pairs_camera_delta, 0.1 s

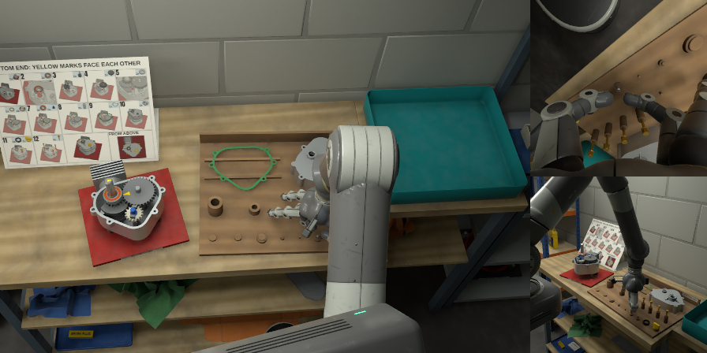R 138 142 1568, -4 54 84, -82 -50 28, 15, tips 0 -20 158, 30 125 156, 0 18 160, -30 125 156. Base. Camera 1441, 4 -54 -84

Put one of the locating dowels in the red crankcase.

position x=+0 y=+1 z=+3 grip=+1 thumb thumb_x=+0 thumb_y=+0 thumb_z=+0 index index_x=+0 index_y=+0 index_z=+0 middle middle_x=+0 middle_y=+0 middle_z=+0 ring ring_x=+0 ring_y=+0 ring_z=+0
